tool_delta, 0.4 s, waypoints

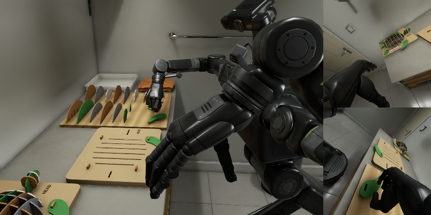R -24 513 1205, -2 100 -3, -24 -3 -97, 13, tips 17 26 106, 18 64 108, 6 43 74, -10 40 66, -22 39 60. L 46 252 334, 0 100 0, 100 0 10, 96, tips 15 12 123, 21 -106 124, 4 -106 125, -13 -107 122, -28 -104 102. Base. Camera 1362, 0 38 93, 100 1 0

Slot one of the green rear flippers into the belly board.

R500500500500501502492t500505500i500492500m500500500r500500500l500500500 L500500500500500500500 B500500500
